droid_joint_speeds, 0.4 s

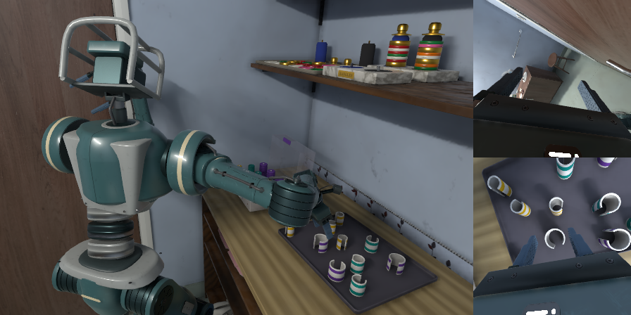R joints 85 121 -103 124 -121 62 66, 251 -574 81, 26 -34 -90, -80 -60 0, 61. L joints 67 -16 0 115 44 110 108, 243 329 451, -49 75 -44, 45 -22 -87, 110. Torso joints 348. Base. Camera -659 -573 667, 88 30 -36, 32 -95 1

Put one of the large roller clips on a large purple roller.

[-0.01, -0.01, -0.06, -0.02, -0.04, -0.05, 0.03, 0.45, 0.00, 0.00, 0.00, 0.00, 0.00, 0.00, 0.00, 0.00, 0.000, 0.000, 0.000, 0.000]
